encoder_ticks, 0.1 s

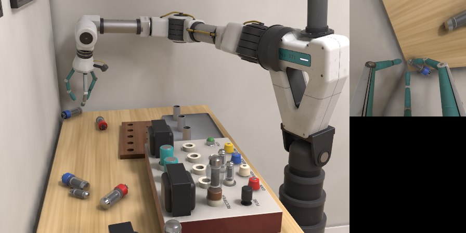R joints 115 87 -106 70 -109 85 140, 463 -768 64, 4 -34 -94, 92 38 -10, 42, tips 0 -28 200, 24 13 200, -24 14 200. Torso joints 269. Base. Camera 920 809 570, -46 -82 -34, -87 49 -1
3354,3040,848,2840,812,3015,3635,42,0,-28,200,24,13,200,-24,14,200,269,0,0,2048

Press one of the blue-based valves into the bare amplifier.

3331,2999,835,2767,852,3016,3594,42,0,-28,200,24,13,200,-23,13,200,269,0,0,2048
